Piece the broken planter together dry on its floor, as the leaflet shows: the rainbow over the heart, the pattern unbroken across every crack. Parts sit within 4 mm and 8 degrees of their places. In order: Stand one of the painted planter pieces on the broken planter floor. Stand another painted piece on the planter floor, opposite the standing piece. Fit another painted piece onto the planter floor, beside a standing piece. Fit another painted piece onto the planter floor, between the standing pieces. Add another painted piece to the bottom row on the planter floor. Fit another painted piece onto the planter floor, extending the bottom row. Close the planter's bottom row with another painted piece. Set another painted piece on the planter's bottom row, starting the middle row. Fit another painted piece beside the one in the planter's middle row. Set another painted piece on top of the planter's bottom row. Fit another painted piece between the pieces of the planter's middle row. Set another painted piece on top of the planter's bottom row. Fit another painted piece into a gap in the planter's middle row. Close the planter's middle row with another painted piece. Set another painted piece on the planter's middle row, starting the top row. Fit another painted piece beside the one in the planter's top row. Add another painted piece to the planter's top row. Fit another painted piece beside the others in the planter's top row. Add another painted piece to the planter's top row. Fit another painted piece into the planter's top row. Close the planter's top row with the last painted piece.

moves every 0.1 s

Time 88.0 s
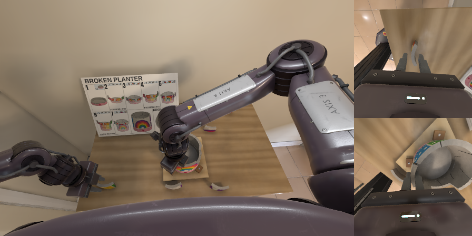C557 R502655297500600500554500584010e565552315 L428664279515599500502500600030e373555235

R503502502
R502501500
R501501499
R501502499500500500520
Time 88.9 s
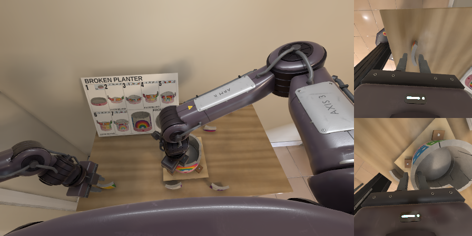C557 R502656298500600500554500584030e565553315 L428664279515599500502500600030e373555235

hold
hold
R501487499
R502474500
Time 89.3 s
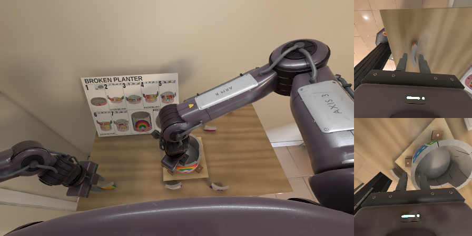C557 R502652298500600500554500584030e566552315 L428664279515599500502500600030e373555235

R507464503500499500500
R515461504500497500500
R533472502501493501500e537478491
R551487496501488502500e554485484
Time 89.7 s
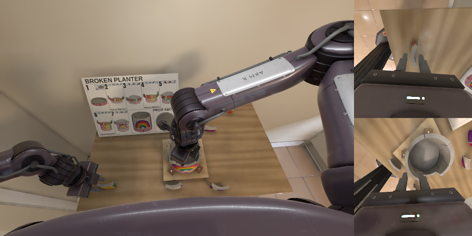C557 R513640299499600501547500588030e577543313 L428664279515599500502500600030e373555235

R561497483501485503500e566494475
R563505470502484504500e569503466
R558522465502484504500
R552539465501485504500
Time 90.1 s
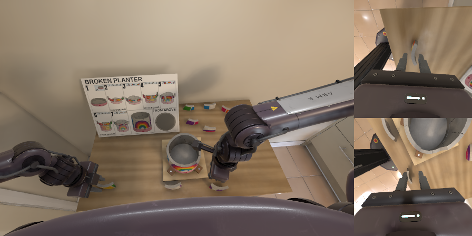C557 R538646287492600502524500597030e606545299 L427665279515599500502500600030e372555235

R539550469500488503500e552542448
R524552474501492503500e535544452
R514537483501496501500e519529469
R506515494e506513487
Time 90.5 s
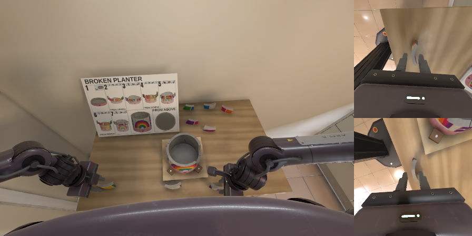C556 R548664278489599502515500599030e623561280 L427664280515599500502500600030e372555235

R500503500e501504497
hold
hold
hold
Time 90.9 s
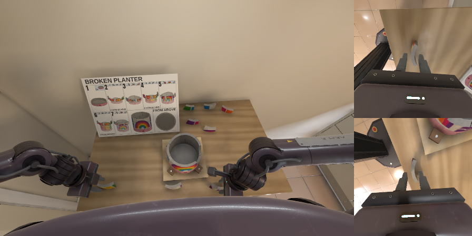C557 R548665278489599502515500599030e624562278 L427665279515599500502500600030e373555235

R500504499
R499509499
R498514499
R498518500500500500470
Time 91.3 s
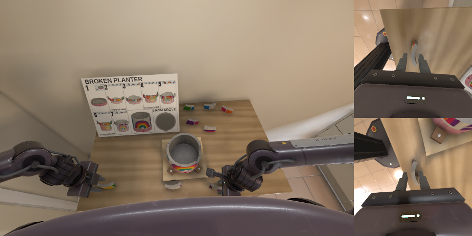C557 R547670278489599502515500599030e622564280 L427665279515599500502500600030e372555235

R498516500
R499511499
R500505499
R500501499
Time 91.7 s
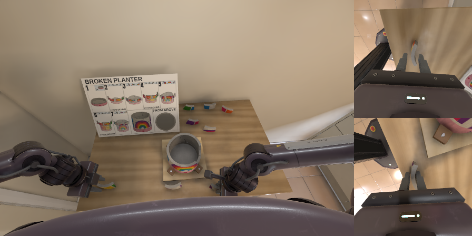C557 R547674278489599502515500599011e621567281 L427665279515599500502500600030e372555235

hold
hold
hold
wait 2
R501496499
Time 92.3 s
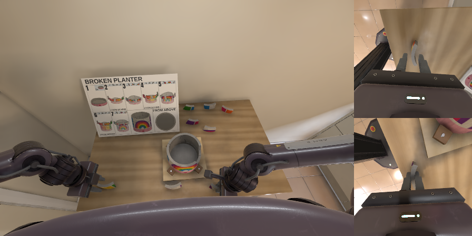C557 R547674278489599502515500599010e621567282 L427665279515599500502500600030e372555235

R501490499
R500483499
R500477500500499500500
R502475506500496499500
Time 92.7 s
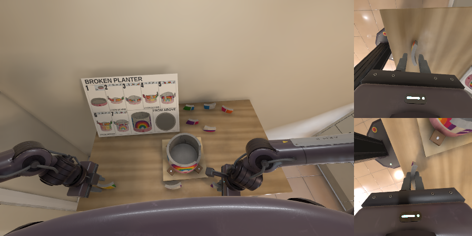C557 R547666279489599502513500599010e622564280 L427665279515599500502500600030e372555235

R504475514499492498500
R506480525499485497500
R506485534500476497500
R496490535501465497500
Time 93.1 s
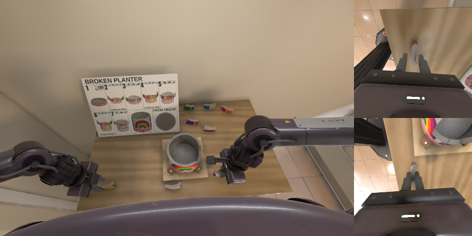C557 R548658291493600499483500599010e621559283 L427665279515599500502500600030e372555236

R486494533502456496500
R478495531502450496500e464493541
R474495527502448497500e462491537
R472496518503452498500e464493530
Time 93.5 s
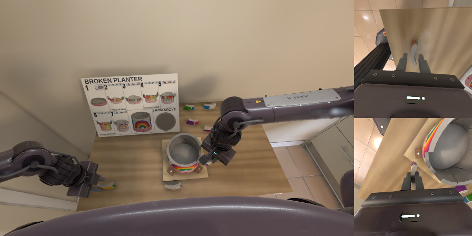C557 R538656304499600499420500560010e607556298 L427665279515599500502500600030e373555235

R474497509502461499500e470495523
R483498502501477500500e481496514
R493499499501490501500e492500504
R499499498
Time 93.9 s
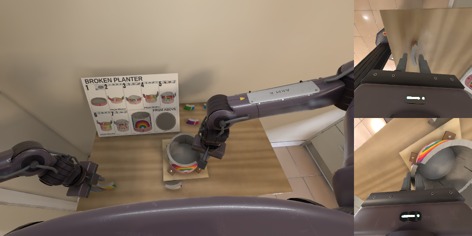C557 R532655305500600500406500533010e599554305 L427664279515599500502500600030e373555235

hold
hold
hold
R499500500
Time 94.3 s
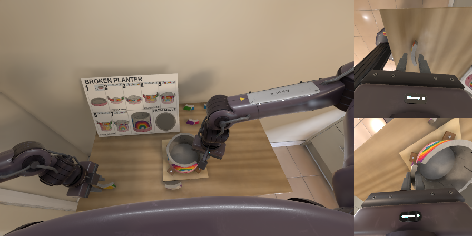C557 R532655305500600500406500533010e598554305 L427665279515599500502500600030e373555235

R498500500
R496500501
R495501502
R495502502
